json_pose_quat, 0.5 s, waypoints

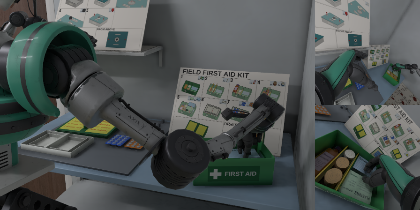R 469 -530 68, 7 5 -100, 91 41 8, 16, tips 14 31 124, 23 62 125, 6 62 125, -10 40 66, -22 39 59. L 438 34 386, -11 -83 -55, -98 17 -7, 96, tips 15 12 123, 21 -106 124, 4 -106 125, -13 -107 122, -28 -104 102. Base. Camera -470 -656 507, 87 39 -29, 41 -91 -1
{"right": {"position": [0.469, -0.530, 0.068], "rotation": [0.016, 0.544, 0.838, 0.040], "gripper": 0.016, "thumb": [0.014, 0.031, 0.124], "index": [0.023, 0.062, 0.125], "middle": [0.006, 0.062, 0.125], "ring": [-0.010, 0.040, 0.066], "little": [-0.022, 0.039, 0.059]}, "left": {"position": [0.438, 0.034, 0.386], "rotation": [0.343, 0.554, -0.684, 0.328], "gripper": 0.096, "thumb": [0.015, 0.012, 0.123], "index": [0.021, -0.106, 0.124], "middle": [0.004, -0.106, 0.125], "ring": [-0.013, -0.107, 0.122], "little": [-0.028, -0.104, 0.102]}, "base": [0.000, 0.000, 0.000]}

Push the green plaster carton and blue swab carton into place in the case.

{"right": {"position": [0.493, -0.522, 0.070], "rotation": [0.006, 0.544, 0.839, 0.007], "gripper": 0.010, "thumb": [0.015, 0.033, 0.124], "index": [0.024, 0.060, 0.126], "middle": [0.006, 0.060, 0.125], "ring": [-0.010, 0.041, 0.066], "little": [-0.021, 0.040, 0.059]}, "left": {"position": [0.439, 0.034, 0.386], "rotation": [0.342, 0.554, -0.684, 0.328]}}
